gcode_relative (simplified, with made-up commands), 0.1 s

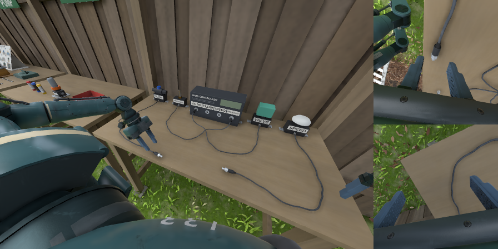R 470 -284 982, 0 0 -100, 0 100 0, 110. L 319 407 914, 6 -50 -87, 99 11 1, 40. Base. Head 35 39. Camera 99 49 1345, 63 45 -63, 58 -82 0

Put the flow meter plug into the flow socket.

T2 G91 G1 X0.0 Y-2.2 Z-3.1
